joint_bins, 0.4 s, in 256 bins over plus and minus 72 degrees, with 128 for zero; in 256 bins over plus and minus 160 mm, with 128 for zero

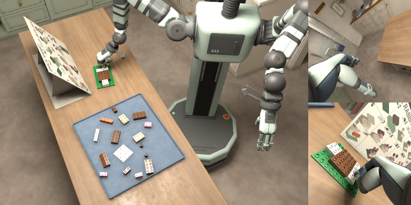R joints 26 129 57 125 -27 29 -47, 42 -583 41, -1 -1 -100, 33 -94 1, 0, tips 18 37 68, 14 40 105, 6 37 63, -9 34 56. L joints 152 4 31 94 32 -22 -2, 571 91 326, 0 0 -100, -100 0 0, 81, tips 13 10 103, 18 -89 104, 3 -89 105, -11 -90 102. Torso joints 730. Base. Camera 1128 -239 1280, -57 -4 -82, -8 100 0

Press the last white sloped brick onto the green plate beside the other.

129 126 127 127 128 129 128 0 128 128 128 128 128 128 128 128 128 128 128 128 128 128 128 128 128 128 128 255 128 128 128 128 128 128 128 128 128 128 128 128 128 128 128 128
